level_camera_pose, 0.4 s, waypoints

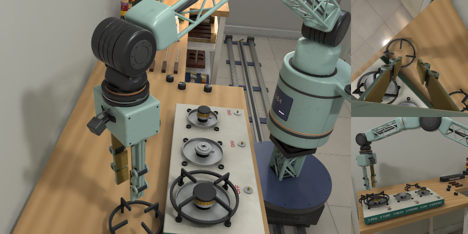R -64 620 591, 2 100 1, -63 1 78, 51. Base. Camera 743, 4 59 81, 100 -7 0
R484655398502600501437501578051 B500500500

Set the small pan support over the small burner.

R482668397500600500438500578051
